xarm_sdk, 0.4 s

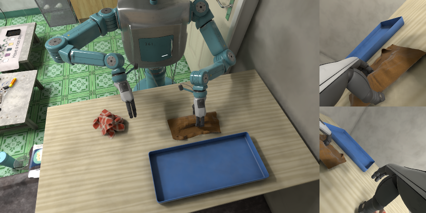R 570 -173 133, 17 3 -99, 97 16 17, 78, tips 15 0 124, 21 93 125, 4 93 125. L 615 140 15, 3 0 -100, -100 -2 -3, 51, tips 15 -10 125, 21 -76 126, 4 -74 126. Base. Camera 1062 -99 877, -54 6 -84, 15 99 -2
right.set_servo_cartesian([570.3, -173.4, 132.8, 170.2, 0.1, 99.4])
right.set_gripper_position(692)
right.move_thumb(14.8, 0.1, 124.4)
right.move_index(21.3, 93.2, 125.4)
right.move_middle(4.1, 93.4, 125.3)
left.set_servo_cartesian([615.4, 140.1, 15.5, -178.4, -0.2, -89.1])
left.set_gripper_position(448)
left.move_thumb(14.7, -9.7, 124.7)
left.move_index(20.9, -76.1, 125.6)
left.move_middle(4.4, -74.4, 125.7)
base.move(0.0, 0.0, 0.0)

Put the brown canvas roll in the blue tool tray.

right.set_servo_cartesian([570.7, -173.3, 132.5, 170.2, 0.1, 99.4])
right.move_thumb(14.9, 0.2, 124.5)
right.move_index(21.2, 92.8, 125.3)
right.move_middle(4.1, 93.0, 125.3)
left.set_servo_cartesian([615.6, 140.1, 13.5, -178.2, -0.1, -89.0])
left.set_gripper_position(263)
left.move_thumb(14.7, -14.4, 125.0)
left.move_index(21.0, -67.7, 125.7)
left.move_middle(4.4, -65.9, 125.0)
